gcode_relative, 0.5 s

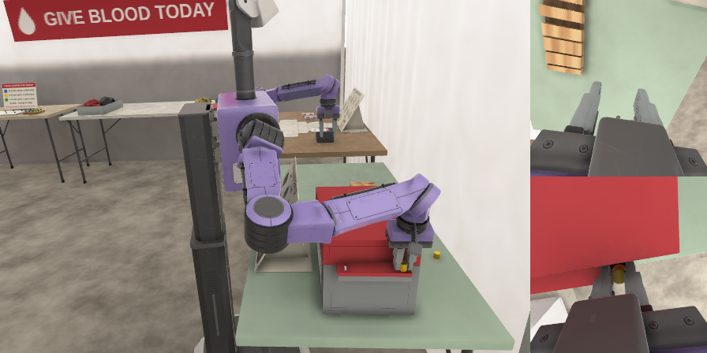R 391 -422 190, 4 21 -98, 98 -18 0, 19. L 418 379 318, 0 0 -100, -98 18 0, 45. Base. Camera -1 -1137 724, 8 93 -36, 99 -10 -5

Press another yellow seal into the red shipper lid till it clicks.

T1 G91 G1 X0.2 Y0.1 Z6.1 A0.2 B0.0 C0.0 S30.6
